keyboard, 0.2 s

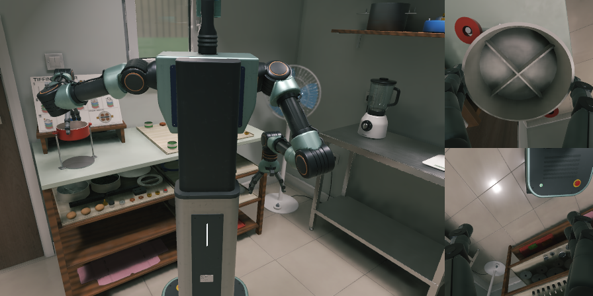R 215 671 1170, 0 100 0, -100 0 -6, 126, tips 0 -75 146, 12 74 147, -12 74 147. L -697 473 1379, 0 100 0, 16 1 -99, 126, tips 0 76 144, 12 -77 144, -12 -77 144. Base. Camera 1465, 1 38 93, 100 -3 0

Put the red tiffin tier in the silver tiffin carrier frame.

L> f18 x5
